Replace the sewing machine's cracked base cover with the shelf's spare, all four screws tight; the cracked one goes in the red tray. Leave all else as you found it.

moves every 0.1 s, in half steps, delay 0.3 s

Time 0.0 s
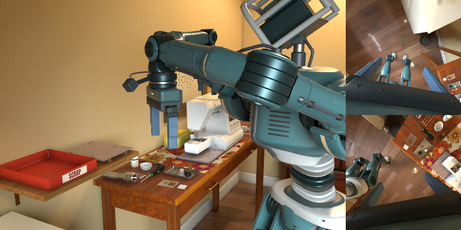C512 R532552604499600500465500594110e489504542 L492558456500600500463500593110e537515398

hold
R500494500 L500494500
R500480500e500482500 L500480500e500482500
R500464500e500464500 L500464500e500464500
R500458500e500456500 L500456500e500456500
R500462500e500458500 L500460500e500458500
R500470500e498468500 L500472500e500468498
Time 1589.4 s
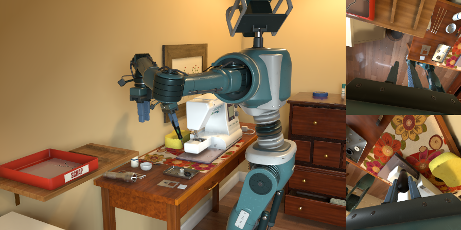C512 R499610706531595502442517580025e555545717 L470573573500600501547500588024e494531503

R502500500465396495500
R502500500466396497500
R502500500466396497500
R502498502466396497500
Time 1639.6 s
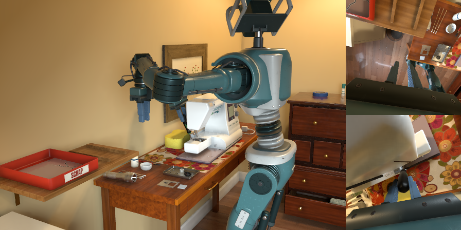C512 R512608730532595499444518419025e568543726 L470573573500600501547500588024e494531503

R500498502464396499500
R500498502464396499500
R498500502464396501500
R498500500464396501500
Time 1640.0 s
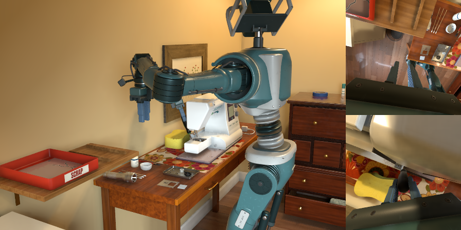C512 R512608731532595499527490404025e568543726 L470573573500600501547500588024e494531503

R498500500464396501500
R498500500466396501500
R498500500464396501500
R498500498464396499500
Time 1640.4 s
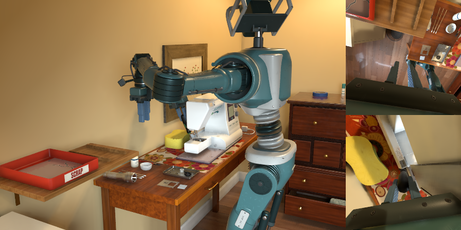C512 R512608731532595499581473448025e568543726 L470573573500600501547500588024e494531503

R500500498464396499500
R500500498464396501500
R500500500464396501500
R500500500464396501500
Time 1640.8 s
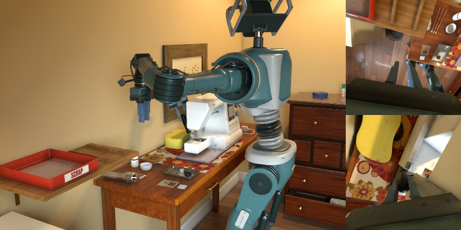C512 R511608731532595499591469528025e567543725 L470573573500600501547500588024e494531503

R500500498468402501500
R500504498480440500500e500492500
R502506500492478499500
hold
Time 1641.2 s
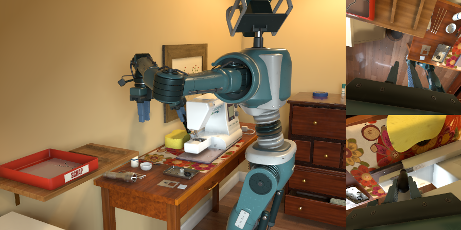C512 R511609730532595499535489593025e567543725 L470573573500600501547500588024e494531503

R502504500
R502504500500502500500
hold
hold
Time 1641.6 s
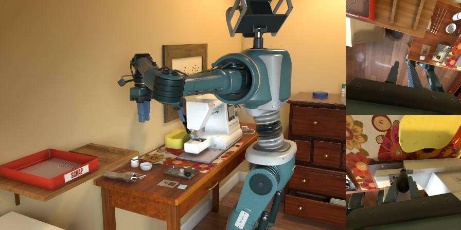C512 R511609730532595500525492596025e567542725 L470573573500600501547500588024e494532503

R502504500510528501500
R502506502524570500500
R500506504532598499500
R502506502536604499500
R502504502536606501500
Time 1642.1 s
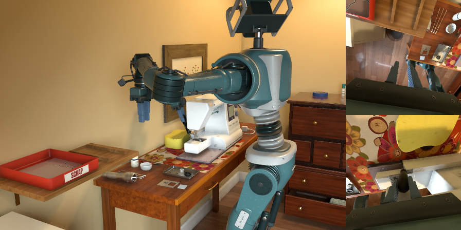C512 R511609730532595500540487591025e567542725 L470573573500600501547500588024e494532503

R504504502536606501500
R504504502536606501500
R502504500536606499500
R502504500536606499500
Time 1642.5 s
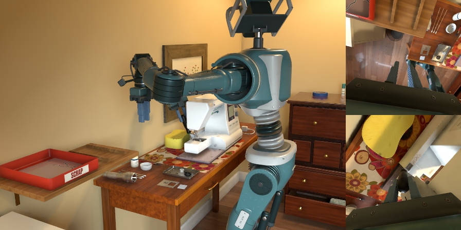C512 R511609731532595499590470532025e567542725 L470573573500600501547500588024e494532503

R502504500536606499500
R504504500536606501500
R504504500538606501500
R502506500538606499500
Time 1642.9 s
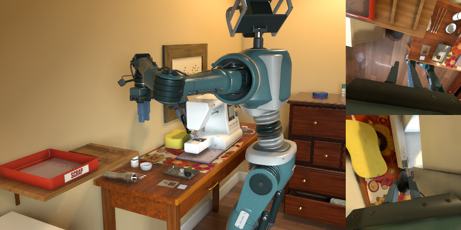C512 R512609731532595499578473443025e567542725 L470573573500600501547500588024e494532503

R502506500536606499500
R502506500536606499500
R502506500536606499500
R502506498538606499500
